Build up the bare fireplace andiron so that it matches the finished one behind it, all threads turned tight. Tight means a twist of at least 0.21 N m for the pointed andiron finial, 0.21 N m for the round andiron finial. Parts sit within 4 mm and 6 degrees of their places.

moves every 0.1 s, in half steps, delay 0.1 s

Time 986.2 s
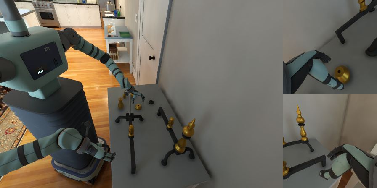C540 R471651321545577545571500429044t513511605i518567606m503568606e372608278 L502684440508598483403504476072t513503605i518418606m503418606e428618495

L503546493
L501536493
L500518497
L500504500
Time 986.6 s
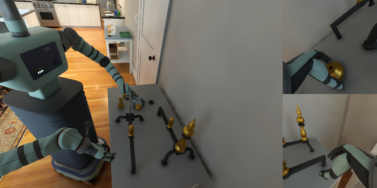C540 R471651321545577545571500429044t513511605i518567606m503568606e372608278 L503695439508598483403504476072t513503605i518418606m503418606e428622489

hold
hold
Lt500492501i500505501m500503500
Lt501480501i500513501m500507500
Lt501468499i499520500m500511499
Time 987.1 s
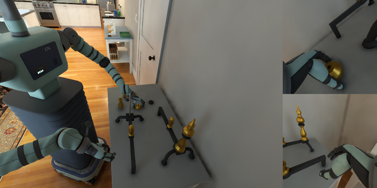C540 R471651321545577545571500429044t513511605i518567606m503568606e372608278 L503696438508598482403504476071t513503605i518419606m503419606e428622488

Lt501469497i499518499m500510499
Lt501473495i500516498m500509499
Li500518497
L500496503t502474494m500507499
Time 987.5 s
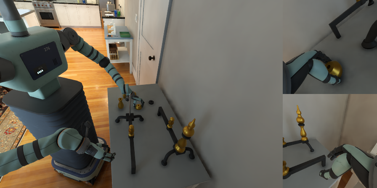C540 R471651321545577545571500429044t513511605i518567606m503568606e372608278 L503695438508598482403504476050t513491606i518429606m503428605e429622488

L499478502501504498500t502472494i499519497m500508499e506486515
L499452502500510497500t502471493i499520496m500510499
L499424502498516499500
L499404502500520500500
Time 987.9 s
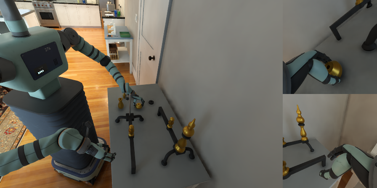C540 R471651321545577545571500429044t513511605i518567606m503568606e372608278 L503689439508598482402504480049t513491605i518430606m503429605e430617494

L498392499500522500500e521438548
L498388496500524500500e522430543
L494390485500524500500e522432533
L490392474500524500500e522438523
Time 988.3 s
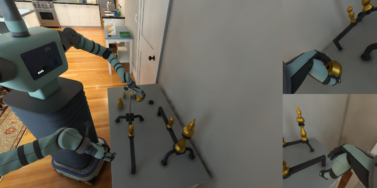C540 R471651321545577545571500429044t513511605i518567606m503568606e372608278 L503670438505598481400505495049t513491605i518430605m503429605e433607502

L488396464500524500500e524444514
L486396457500524500500e526446506
L485398452499524502500e528450497
L483402448499524502500e530454491
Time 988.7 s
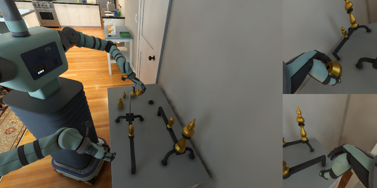C540 R471651321545577545571500429044t513511605i518567606m503568606e372608278 L500645430502598481401505515049t513491605i518430605m503429605e439592505

L480406442500526500500e532460482
L479412434500526500500e534466474
L477422430500524500500e536474465
L476436431500522500500e535480464
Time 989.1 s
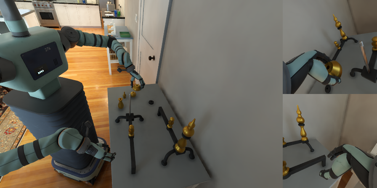C540 R471651321545577545571500429044t513511605i518567606m503568606e372608278 L496627417498598481406504533049t513491605i518430605m503429605e446585500

L481454444499516502500e529488464
L486468460497512500500e519492474
L491480480498506499500
hold
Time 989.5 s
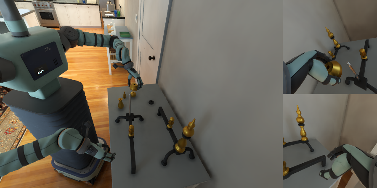C540 R471651321545577545571500429044t513511605i518567606m503568606e372608278 L493619406496598481410504543049t513491605i518430605m503429605e450583495

hold
hold
L497496500
hold
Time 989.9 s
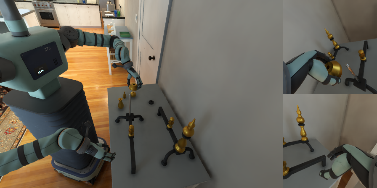C540 R471651321545577545571500429044t513511605i518567606m503568606e372608278 L493618405496598481410504543049t513491605i518430605m503429605e450583495

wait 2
L490494484504500498500
L482494468508500496500
L480496461511500496500
L480496461511500496500m501510498
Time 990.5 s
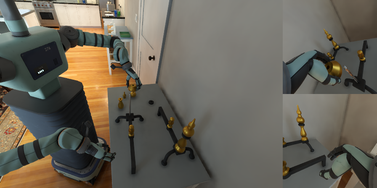C540 R471651321545577545571500429044t513511605i518567606m503568606e372608278 L491618401497599485410504544049t513491605i518430605m503429605e454583489

L483500471
L487504482504500498500
L492506494
L497506500
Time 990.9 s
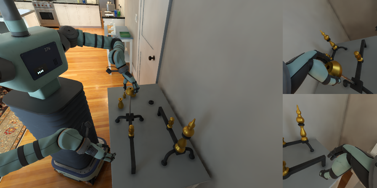C540 R471651321545577545571500429044t513511605i518567606m503568606e372608278 L488620395499600490410503544049t513491605i518430605m503429605e456584484

L497506503
L499506502
L497508500
L497508500
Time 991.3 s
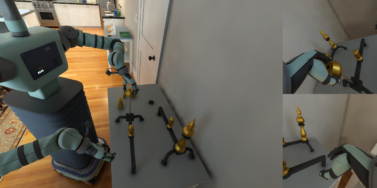C540 R471651321545577545571500429044t513511605i518567606m503568606e372608278 L488622395499600490410503544049t513491605i518430605m503429605e456585484

hold
hold
hold
hold
L497506503
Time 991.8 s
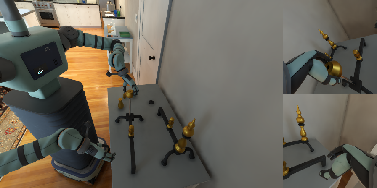C540 R471651321545577545571500429044t513511605i518567606m503568606e372608278 L488624395499599490410503544049t513491605i518430605m503429605e455586484

L497516503
L499522502497500500500
L499524502496500502500
L497532503491500505500
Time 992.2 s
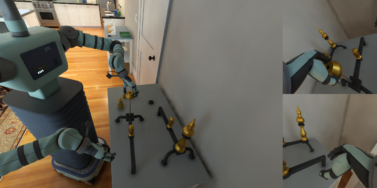C540 R471651321545577545571500429044t513511605i518567606m503568606e372608278 L488627395499599489410504544049t513491605i518430605m503429605e455588484

L499542504485500506500
L499550504485500506500
L499558504489500504500
L499568502
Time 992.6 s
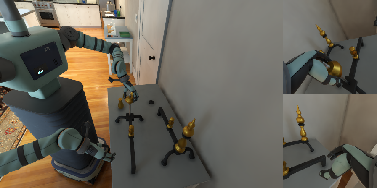C540 R471651321545577545571500429044t513511605i518567606m503568606e372608278 L488639395494598480410503543049t513491605i518430605m503429605e450597487

L499574502
L494582501
L496582499
L496578499
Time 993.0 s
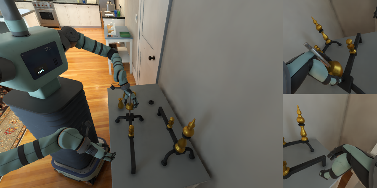C540 R471651321545577545571500429044t513511605i518567606m503568606e372608278 L488653396493597477410503543049t515492605i518430605m504430605e446604486

L496568499
L497552500
L497536500
L497528500
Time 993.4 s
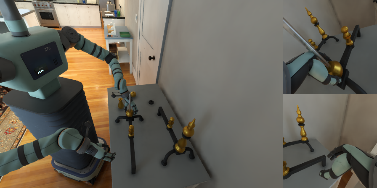C540 R471651321545577545571500429044t513511605i518567606m503568606e372608278 L488668395493597477410503543049t515492605i518430605m503430605e443611483

L497520500
L497510500
hold
L497500500
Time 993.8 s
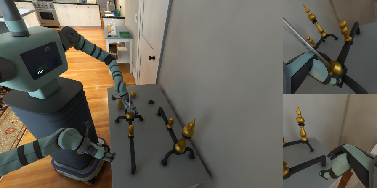C540 R471651321545577545571500429044t513511605i518567606m503568606e372608278 L488673395493597477410504543049t515492605i518430605m503430605e441614482

hold
L497500500t499477496i498514498m501506498
Lt499492500i499505500m500502500
L499500502501502498500t500501500i500499500m500499500
Lt500501500
L499498502504502498500t500501500i500498500m500498500
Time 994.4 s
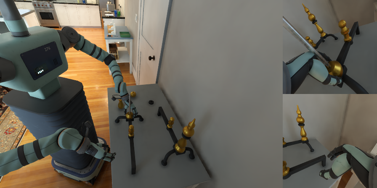C540 R471651321545577545571500429044t513511605i518567606m503568606e372608278 L488673395493597477410504544052t516494605i518429605m504429605e441614482

L499498502t499502500i500498500m500498500
L500498503501502498500t499506499i500495500m500494500
L500498503501504498500t498511499i500490500m500490501
L501494506t498508500i500493500m500493501
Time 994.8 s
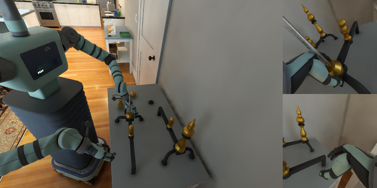C540 R471651321545577545571500429044t513511605i518567606m503568606e372608278 L488674396493597479411504546065t515500605i518422606m504422605e442613482

L506482518t498503500i499496500e510480513
L515470533
L524456553
L526448567497498500500
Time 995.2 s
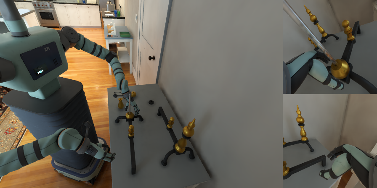C540 R471651321545577545571500429044t513511605i518567606m503568606e372608278 L492668403493598479411504546072t513503605i518418606m503419606e443607488

L494462567490492502500
L458484561485484506500
L429506550479476506500
L414520543478474505500
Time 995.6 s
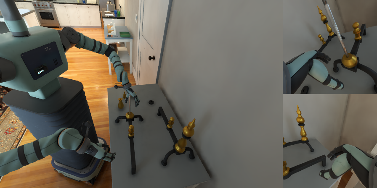C540 R471651321545577545571500429044t513511605i518567606m503568606e372608278 L485664416493594468407505535071t513503605i518418606m503419606e434605503

L417526546477472507500
L429528550475472508500
L442532559475472508500
L455536569477472507500
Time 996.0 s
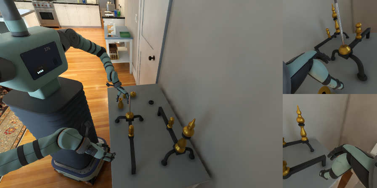C540 R471651321545577545571500429044t513511605i518567606m503568606e372608278 L470670427497587450401504514071t513503605i518418606m503419606e412612513

L470536576478474505500
L480534576481476505500
L488528565483480505500
L495520547487486503500
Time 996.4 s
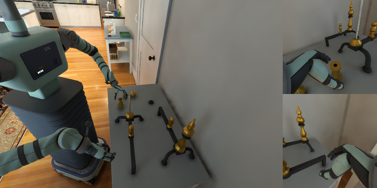C540 R471651321545577545571500429044t513511605i518567606m503568606e372608278 L466677441502579439400501497071t513503605i518418606m503419606e398613517

L500510526
L499502507500498500500
hold
hold
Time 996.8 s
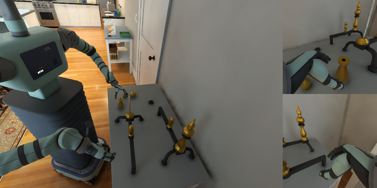C540 R471651321545577545571500429044t513511605i518567606m503568606e372608278 L466679445505577436400500493071t513503605i518418606m503419606e393613518

hold
hold
L499512489
L500528477e508528478
L503538471e508536471
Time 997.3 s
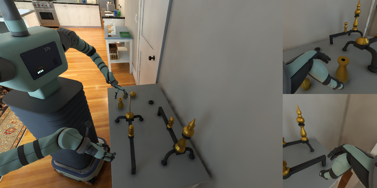C540 R471651321545577545571500429044t513511605i518567606m503568606e372608278 L466681444505577436400500493071t513503605i518418606m503419606e394616516

L502542468e503540464
L501538470e502536466
L500530477e501526473
L499516489
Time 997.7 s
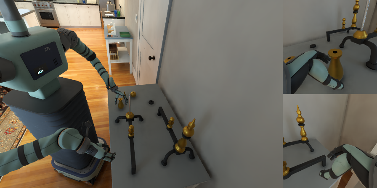C540 R471651321545577545571500429044t513511605i518567606m503568606e372608278 L466689438504577436400500493071t513503605i518418606m503419606e394623510

L498502496
hold
hold
Lt500495500i500504500m500505500
hold
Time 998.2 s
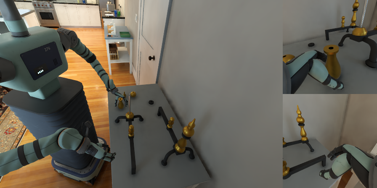C540 R471651321545577545571500429044t513511605i518567606m503568606e372608278 L467692436505577436400500493071t513503605i518418606m503419606e394624508

Lt499496500
Lt499496500i500503500m500505500
Lt500496500i500503500m500505500
Lt500496500i500503500m500505500
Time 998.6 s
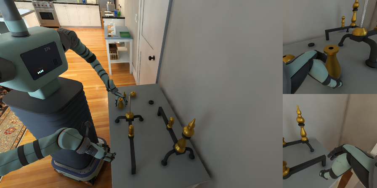C540 R471651321545577545571500429044t513511605i518567606m503568606e372608278 L467692436505577436400500493059t513497605i517424606m504426606e394624508

Lt500496500i500503500m500505500
Lt500496500i500503500m500505500
Lt500496500i500503500m500505500
Lt500496500i500504500m500505500
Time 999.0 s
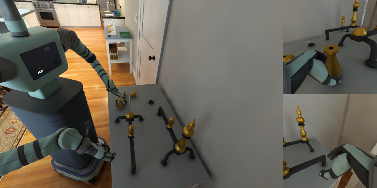C540 R471651321545577545571500429044t513511605i518567606m503568606e372608278 L467692436505577436400500493051t513493605i517427606m504431606e394624508

Lt500496500m500506500
Lt500501500i500504500m500501500
Li500504500
Li500504500
Li500505500
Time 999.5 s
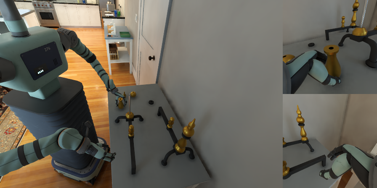C540 R471651321545577545571500429044t513511605i518567606m503568606e372608278 L467692436505577436400500493046t513492605i517433606m504434606e394624508

Lt500489499i500506499m500505499
Lt501477496i500513497m500509497
Lt502467492i500519495m500511496
L499486502m500511497
L499466502t503468491i499520495m500513497
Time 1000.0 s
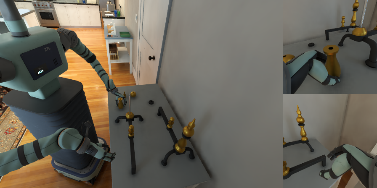C540 R471651321545577545571500429044t513511605i518567606m503568606e372608278 L466692436505577436400500493041t512489604i518436605m503436605e394624508

L503440497500502500500
L509416489500506500500
L515406479498506499500
L522404469498506499500
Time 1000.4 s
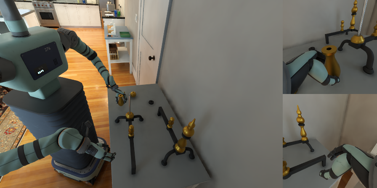C540 R471651321545577545571500429044t513511605i518567606m503568606e372608278 L468678435503577436400500495040t511488604i518435605m502436606e399617514

L529404461500506500500e565458512
L530406460500506500500
L530406460500506500500
L529404461500506500500
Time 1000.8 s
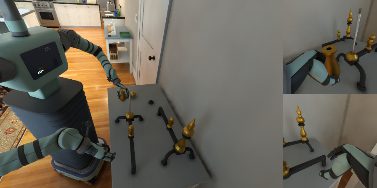C540 R471651321545577545571500429044t513511605i518567606m503568606e372608278 L474661427501577436400500499040t511488604i518435605m502436606e409611515

L529406461498506499500t505469492
L530406460498508499500
L530406460e567454484
L531406461499506502500
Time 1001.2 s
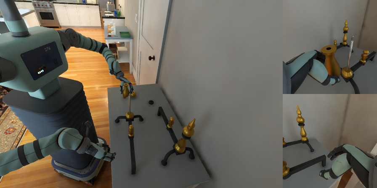C540 R471651321545577545571500429044t513511605i518567606m503568606e372608278 L481638417497577436400500505040t513489604i518435605m502436606e427600512

L530408463500506500500
L526412465498506499500
L521426471498504499500
L515444479500504500500
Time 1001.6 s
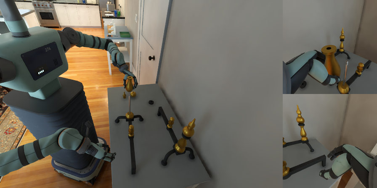C540 R471651321545577545571500429044t513511605i518567606m503568606e372608278 L488620409494577436400500509040t513489604i518435605m502436606e438591507

L507464488
L501480496
hold
hold
